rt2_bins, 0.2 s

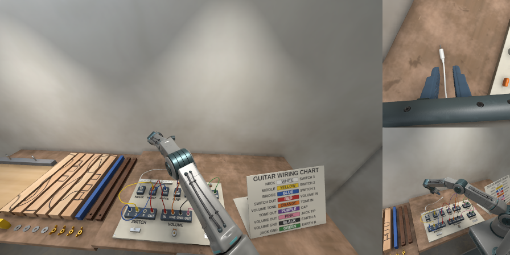R 667 302 111, 16 -51 -84, -91 -41 8, 21. Base. Camera 13 155 769, 85 5 -53, 6 -100 0

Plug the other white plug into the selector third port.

0 133 123 108 112 111 127 206 128 128 128
